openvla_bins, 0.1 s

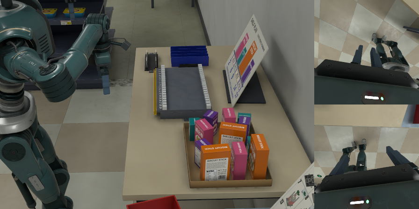R -180 -75 1411, 2 86 52, 26 49 -83, 110. L -389 -412 1910, 3 86 51, 26 49 -84, 24. Base. Camera 1797, -3 -86 -51

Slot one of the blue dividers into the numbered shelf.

133 142 119 128 128 128 255 128 128 128 128 128 128 55 128 128 128
